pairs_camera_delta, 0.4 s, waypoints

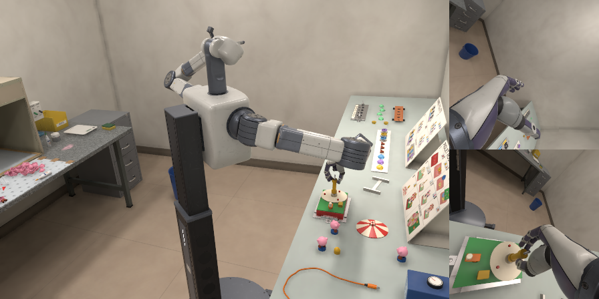R 488 134 1681, 9 90 42, -66 -26 70, 26, tips 15 27 124, 24 69 126, 5 68 125, -10 42 58, -22 40 53. L 61 -527 1924, 84 -31 44, 45 -3 -89, 96, tips 15 12 123, 21 -106 124, 4 -106 125, -13 -107 122, -28 -104 102. Base. Camera 990, -8 -91 -42

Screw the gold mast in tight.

R: position x=+0 y=-2 z=+2 rotation rx=-4.6 ry=-49.4 rz=-22.6 grip=+1 thumb thumb_x=+0 thumb_y=-1 thumb_z=+0 index index_x=+0 index_y=+0 index_z=+0 middle middle_x=+1 middle_y=+0 middle_z=+0 ring ring_x=+0 ring_y=-1 ring_z=+5 little little_x=+0 little_y=+0 little_z=+5 | L: position x=+0 y=+0 z=+1 rotation rx=+0.0 ry=+0.3 rz=+0.3 | base forward=+1 left=+1 turn_left=+0.0
